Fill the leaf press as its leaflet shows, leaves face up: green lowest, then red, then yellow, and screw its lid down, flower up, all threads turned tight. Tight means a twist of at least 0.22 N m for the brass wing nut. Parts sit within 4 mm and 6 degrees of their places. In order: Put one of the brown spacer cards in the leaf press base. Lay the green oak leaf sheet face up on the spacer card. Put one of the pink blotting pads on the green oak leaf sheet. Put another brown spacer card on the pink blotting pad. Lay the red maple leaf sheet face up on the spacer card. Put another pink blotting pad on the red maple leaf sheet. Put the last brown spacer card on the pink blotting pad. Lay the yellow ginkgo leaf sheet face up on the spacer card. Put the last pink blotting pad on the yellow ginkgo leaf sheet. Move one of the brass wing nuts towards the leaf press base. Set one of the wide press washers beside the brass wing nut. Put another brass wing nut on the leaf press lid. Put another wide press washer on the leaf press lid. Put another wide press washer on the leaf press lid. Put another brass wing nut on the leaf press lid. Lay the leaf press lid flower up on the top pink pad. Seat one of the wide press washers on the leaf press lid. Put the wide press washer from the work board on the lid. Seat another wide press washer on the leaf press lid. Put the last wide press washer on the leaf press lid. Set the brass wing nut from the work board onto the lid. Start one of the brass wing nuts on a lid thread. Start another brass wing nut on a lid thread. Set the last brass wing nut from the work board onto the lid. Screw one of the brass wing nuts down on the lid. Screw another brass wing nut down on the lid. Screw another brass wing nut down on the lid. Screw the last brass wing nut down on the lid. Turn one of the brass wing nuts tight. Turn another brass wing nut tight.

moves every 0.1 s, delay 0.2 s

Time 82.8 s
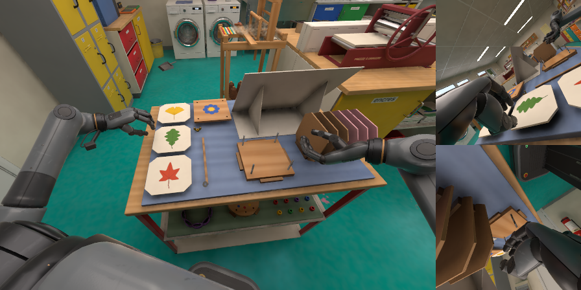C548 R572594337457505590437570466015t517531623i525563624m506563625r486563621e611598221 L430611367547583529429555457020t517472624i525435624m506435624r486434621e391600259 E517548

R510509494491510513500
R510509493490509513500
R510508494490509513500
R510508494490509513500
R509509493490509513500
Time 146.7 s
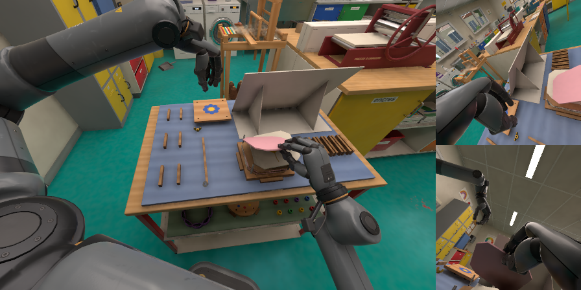C548 R545590323456538582498409541000t517539623i524554625m506553625r487552621e576619193 L491560364504600496443499418020t517471624i525435625m506435625r486435621e398542306 E517548

hold
hold
L499500500
R501498499 L501501499500501500500t500503500i500498500m500497500r500497500
R507487495 L511505493500505500500t500508500i501492500m500492500r499492500
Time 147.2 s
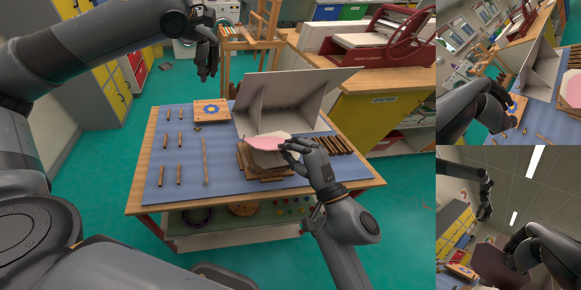C548 R545590323456538582498409541000t517539623i524554625m506553625r487552621e576619193 L490555366499600500454499411020t517471624i525435625m506435625r486435621e402540309 E517548

R517478492 L523510486500510500500t500513500i501487500m500487500r499488500
R533481495 L533515480500514500500t500516500i502484500m500484500r499484500
R546490500500500500500e516491499 L538517477500516500500t500518500i502483500m500483500r498482500
R552495503t505534482i498476487m500492495e511494501 L539519477500517500500t500518500i502483500m500483500r498482500
R553498504e511495503 L540520479500517500500t500517500i502483500m500482500r498483500
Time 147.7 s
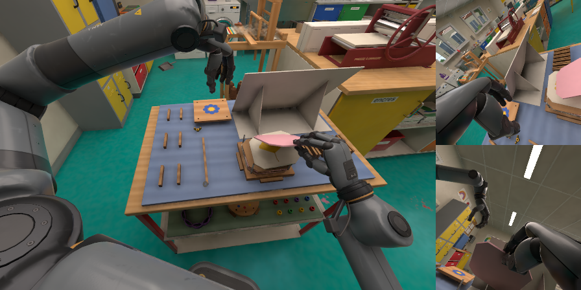C548 R555583321456538581498409542000t517539623i524554625m506553625r487552621e584614191 L501560360499600500440499420050t517486624i527419625m506419625r484420621e404542312 E517548

R552499504e512495505 L540521482500517499500t500518498i502484499m500482500r499486500
R553498503e513495507 L540522484499517499500i501489498
R553498503 L539524487499517500500r499493500
R551498504 L540525490500517500500
R546498504 L541527492500517499500
